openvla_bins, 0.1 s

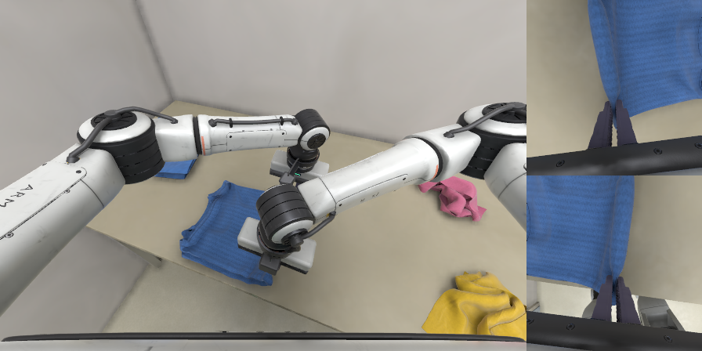R 17 212 454, -4 63 78, 94 29 -19, 8. L 80 72 573, -3 61 79, -94 -29 19, 8. Base. Head 0 50. Camera 1368, 0 -64 -77

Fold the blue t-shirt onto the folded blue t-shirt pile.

126 123 123 128 130 127 9 126 123 123 126 129 127 10 128 128 128 128 128
